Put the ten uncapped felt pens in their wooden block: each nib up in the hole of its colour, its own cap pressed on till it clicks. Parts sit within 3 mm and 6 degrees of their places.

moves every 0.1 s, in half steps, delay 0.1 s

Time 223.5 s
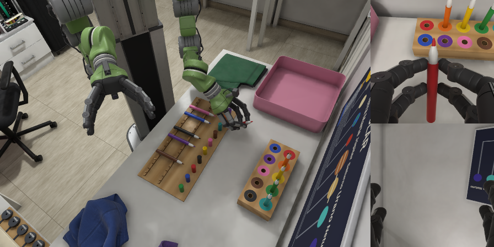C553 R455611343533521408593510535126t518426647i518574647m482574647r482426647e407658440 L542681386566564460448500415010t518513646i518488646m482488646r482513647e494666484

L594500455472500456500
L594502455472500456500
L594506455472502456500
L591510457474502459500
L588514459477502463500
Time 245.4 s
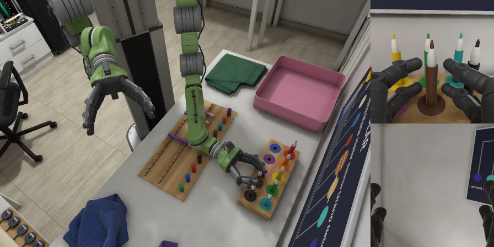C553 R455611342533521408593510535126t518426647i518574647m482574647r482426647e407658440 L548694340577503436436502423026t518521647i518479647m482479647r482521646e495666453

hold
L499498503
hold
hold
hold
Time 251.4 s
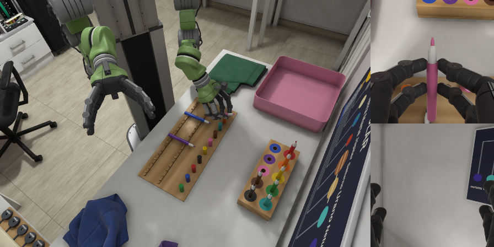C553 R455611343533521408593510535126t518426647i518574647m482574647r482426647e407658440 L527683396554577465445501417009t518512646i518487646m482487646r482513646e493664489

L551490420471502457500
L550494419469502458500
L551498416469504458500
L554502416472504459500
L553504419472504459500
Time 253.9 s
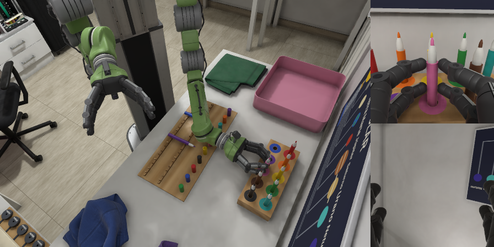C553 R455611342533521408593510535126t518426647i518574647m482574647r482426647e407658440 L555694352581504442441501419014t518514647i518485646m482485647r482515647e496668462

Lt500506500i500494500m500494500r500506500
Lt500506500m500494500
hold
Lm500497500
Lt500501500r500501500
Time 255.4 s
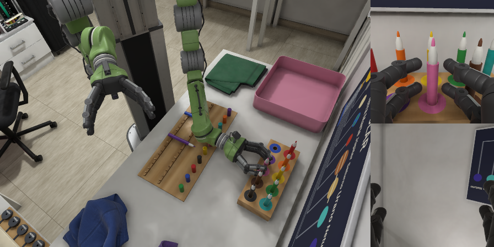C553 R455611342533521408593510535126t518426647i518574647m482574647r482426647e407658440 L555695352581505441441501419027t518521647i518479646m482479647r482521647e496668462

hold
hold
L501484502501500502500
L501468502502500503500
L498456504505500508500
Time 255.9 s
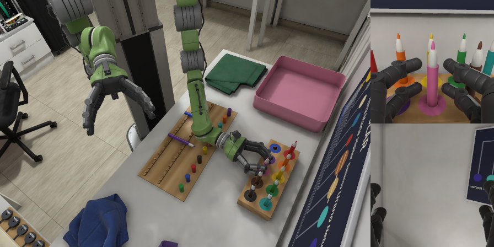C553 R455611342533521408593510535126t518426647i518574647m482574647r482426647e407658440 L555691352581506441441501419027t518521647i518479646m482479647r482521647e496668463

L491454508511500514500
L470462516516500521500
L451478527519500526500
L434492537524500534500
L422500542527500540500t500497500i500502500m500503500r500497500
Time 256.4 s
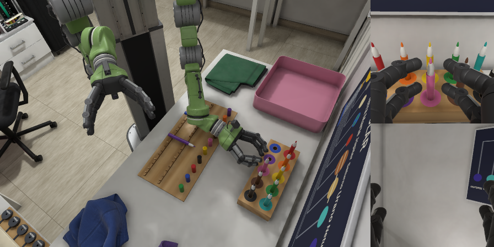C553 R455611343533521408593510535126t518426647i518574647m482574647r482426647e407658440 L548685356578527443441501419027t518521647i518479646m482479647r482521647e495668468

L416506543531498542500t500497499i500503499m500504499r500495499
L418510542531498542500t500493498i500509498m500510497r500490497
L418512542529498543500t500499500i500501500m500501500r500499500
L419514544531496545500t500496499i500505499m500505498r500495498
L419516544532494544500t500502501i500497501m500496501r500504501
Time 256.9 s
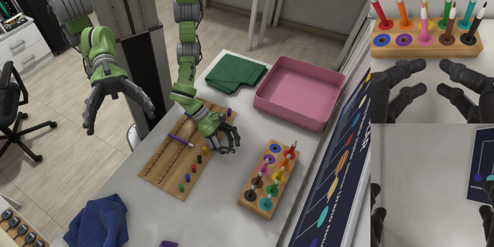C553 R455611342533521408593510535126t518426647i518574647m482574647r482426647e407658440 L525688367560567456441500419017t518517646i518484645m482484645r482515645e493665470

L422516545532492544500i500498501m500497501r500503501
L422518542531492545500
L422520542531494545500
L423522544529494543500
L425524543528494544500
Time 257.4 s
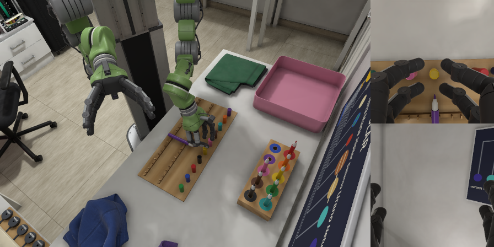C553 R455611342533521408593510535126t518426647i518574647m482574647r482426647e407658440 L501694380525595483445500417020t518518646i518482646m482482646r482518646e491659464

L429524540527494542500
L435524536524494534500
L452522528517494523500
L468518520507496512500
L484510512
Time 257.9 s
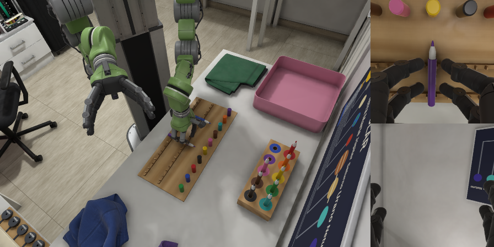C553 R455611342533521408593510535126t518426647i518574647m482574647r482426647e407658440 L485700388500600500448500415020t518518646i518482646m482482646r482518646e491658463

hold
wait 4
L501500502
hold
hold
hold
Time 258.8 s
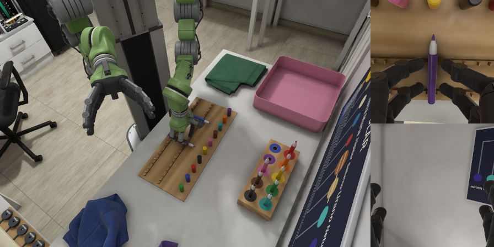C553 R455611342533521408593510535126t518426647i518574647m482574647r482426647e407658440 L485701389500600500448500414020t518518646i518482646m482482646r482518646e491659463

L498510501
L498522501
L498532501
L500534500
L501528502
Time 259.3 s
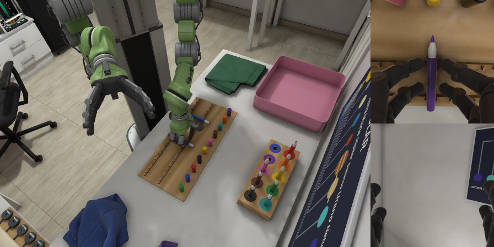C553 R455611342533521408593510535126t518426647i518574647m482574647r482426647e407658440 L485707389500600500448500415020t518518646i518482646m482482646r482518646e491661464

L501518502t500498500i500502500m500502500r500497500
L499508503t500496500i500504500m500504500r500495500
L499504503t500496500m500505500
Lt500496500i500504500m500505500r500495500
Lt500496500i500505500m500505500r500495500
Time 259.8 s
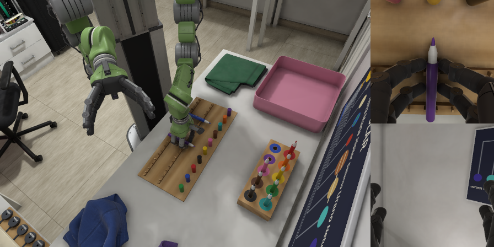C553 R455611343533521408593510535126t518426647i518574647m482574647r482426647e407658440 L485710389500600500448500414014t518515646i518485646m482485647r482514647e491662464

Lt500499499i500502499m500502499r500497499
Lt500495497i500508496m500509496r500491496
L501496502t500491496i500514493m500515493r500485493
L501484502t500489495i500516493m500517492r500484492
L503468501499500498500t500490496m500516493r500484493
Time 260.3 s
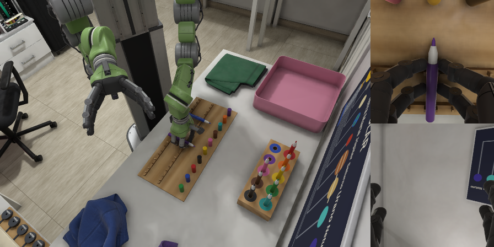C553 R455611342533521408593510535126t518426647i518574647m482574647r482426647e407658440 L485710389500600500448500414010t518513646i518487645m482487646r482512646e491662464

L511446498494500490500i500514494m500515494e498490497
L523430495489500479500e493490497
L540428489482500468500e493490504
L555432482477502460500e494492509
L568446481475502457500e497502514
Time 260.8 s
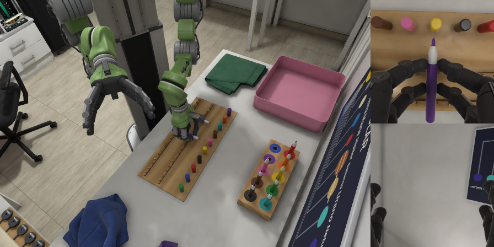C553 R455611343533521408593510535126t518426647i518574647m482574647r482426647e407657441 L494692386521597487448500415010t518513646i518487645m482487646r482512646e490659465

L574456479473500458500e500508519
L579466476473500458500
L583472474475500457500
L586478474475500457500
L586484474472500456500
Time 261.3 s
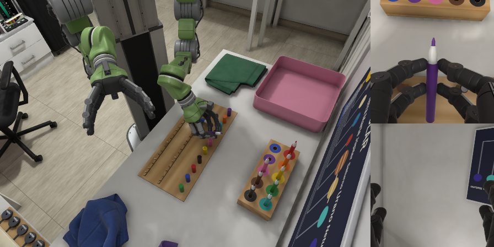C553 R455611342533521408593510535126t518426647i518574647m482574647r482426647e407657440 L516683378555577467448500415010t518513646i518487645m482487646r482512646e491663471

L587490473472500456500
L589492472472502456500
L589496472472502456500
L589500472472500456500
L589506472472500456500
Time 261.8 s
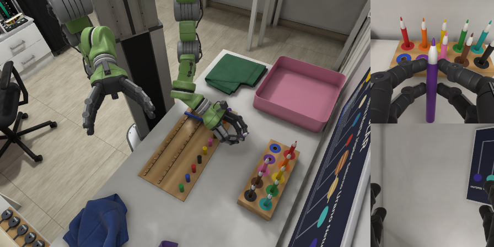C553 R455611343533521408593510535126t518426647i518574647m482574647r482426647e407657440 L540680370578540452448501415010t518513646i518487645m482487646r482512646e493668476

L588508471473502458500
L584512473475502461500
L575516476480502468500
L553518483487502480500
L534518490493502493500
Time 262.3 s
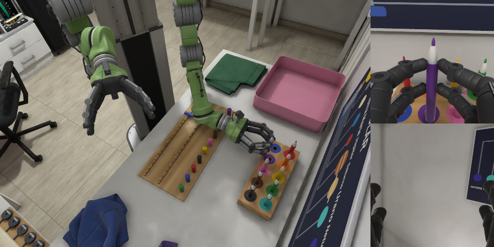C553 R455611342533521408593510535126t518426647i518574647m482574647r482426647e407657440 L561682363585506448447501415010t518513646i518487645m482487646r482512646e496670472

L517510497496502498500
L506504501
hold
hold
L501504502
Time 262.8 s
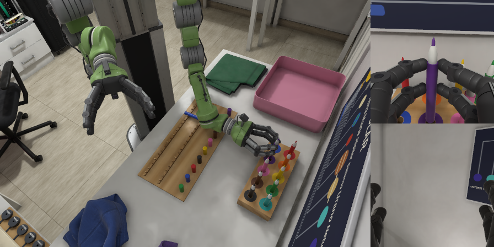C553 R455611343533521408593510535126t518426647i518574647m482574647r482426647e407657440 L563683362585504447447500415010t518513646i518487645m482487646r482512646e496670471

L503510501498500501500
L501516502
L498520501
L498528501
L499532503t500493497i500510496m500511496r500488495
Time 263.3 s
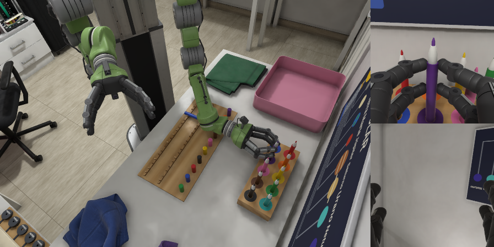C553 R455611343533521408593510535126t518426647i518574647m482574647r482426647e407657440 L563688362585504447447499415010t518513646i518487645m482487646r482512646e497670470

L499528503t500498499i500504499m500504499r500496499
L499524503t500501500i500499500m500499500r500501500
L498516501t500501500i500499500m500499500r500501500
L498508501t500502500i500498500m500498500r500502500
Lt500502500i500498500m500498500r500502500
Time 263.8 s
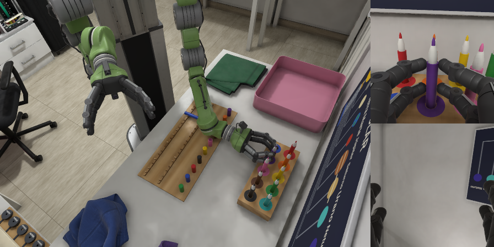C553 R455611343533521408593510535126t518426647i518574647m482574647r482426647e407657440 L563694362585504447447499415014t518515646i518485646m482485646r482514647e497670469

Lt500505500i500495500m500495500r500507500
Lt500505500i500495500m500495500
hold
Li500497500
L501498502t500501501i500498501m500499500
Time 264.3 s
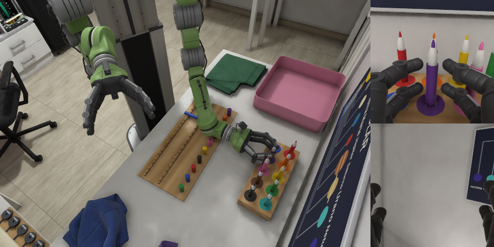C553 R455611343533521408593510535126t518426647i518574647m482574647r482426647e407657440 L563694362585504447447499415025t518520646i518480646m482480646r482521647e497670469

L501486502m500499500
L499472503501500502500
L498460504503500508500
L494452506509498514500
L478460521513498520500
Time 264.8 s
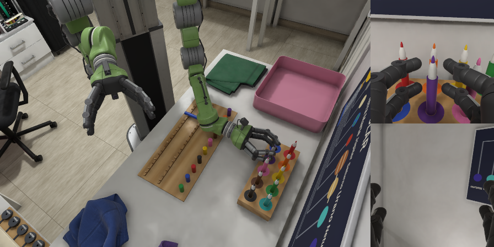C553 R455611342533521408593510535126t518426647i518574647m482574647r482426647e407657440 L563688363584508447447499415027t518521647i518478647m482479646r482521647e496670470

L460476537517500527500
L443490552522500536500
L434498561526500541500t500498500i500502500m500501500r500498500
L429506564528500544500t500497499i500504499m500502499r500497499
L429510564528498544500t500493498i500509497m500508498r500491497
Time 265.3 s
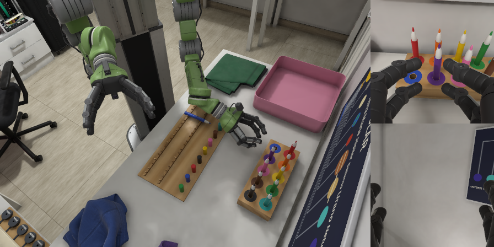C553 R455611343533521408593510535126t518426647i518574647m482574647r482426647e407657440 L548686376575546453447499415024t518520647i518480647m482479646r482520646e494668482

L431512563528498544500t500499500i500502500m500502500r500499500
L432514564529500546500t500497499i500504499m500504499r500496499
L432514564529500546500t500502501i500497502m500498502r500503502
L432516564531498545500i500498501
L434518563531498545500t500502501m500498501
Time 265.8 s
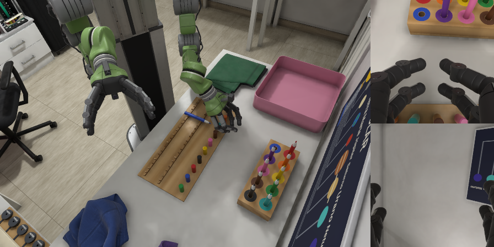C553 R455611343533521408593510535126t518426647i518574647m482574647r482426647e407657440 L528690393549582469447499415019t518517646i518483646m482482647r482517646e494664486

L436520564529498546500
L436522564529498546500
L435524562529498543500
L437526561528498541500
L442526558523496537500
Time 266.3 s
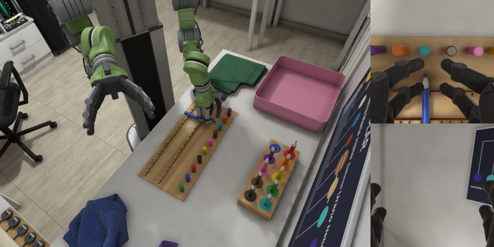C553 R455611343533521408593510535126t518426647i518574647m482574647r482426647e407657440 L512696408516598489447500415020t518518647i518482647m482481646r482518647e494660487

L455524545517498527500
L471520533511498514500
L483512518
hold
hold
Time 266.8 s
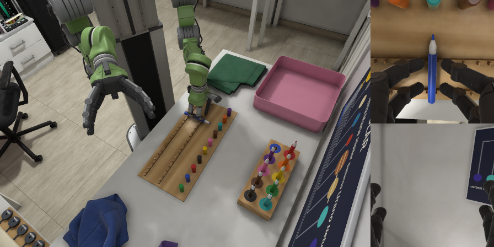C553 R455611343533521408593510535126t518426647i518574647m482574647r482426647e407657440 L502701417500600500448500415020t518518647i518482647m482481646r482518647e493659491

hold
L501512502
L501524502
L501532502
L498534501
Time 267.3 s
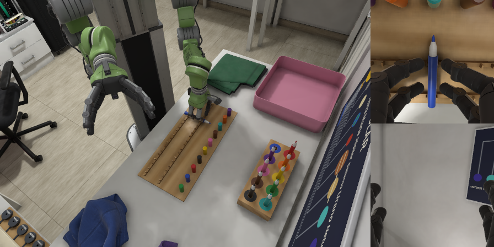C553 R455611343533521408593510535126t518426647i518574647m482574647r482426647e407657440 L502705417500600501448500415020t518518647i518482647m482481646r482518647e493661491

L498528501
L499518503t500497500i500503500m500502500r500497500
L501510502t500495500i500505500m500505500r500495500
Lt500495500i500505500r500494500
Lt500495500i500505500m500505500r500494500
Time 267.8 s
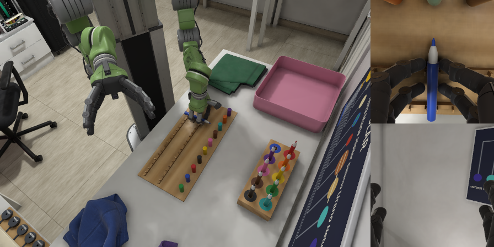C553 R455611343533521408593510535126t518426647i518574647m482574647r482426647e407657440 L502710417500600501448500415013t518514647i518485647m482485647r482515647e493663492

Lt500499500i500501500m500505500r500494500
Lt500496499i500506498m500505499r500495498
Lt500492497i500512495m500511496r500489495
Lt500488494i500518492m500516492r500483491
L498486501m500516492
L500468500499500498500
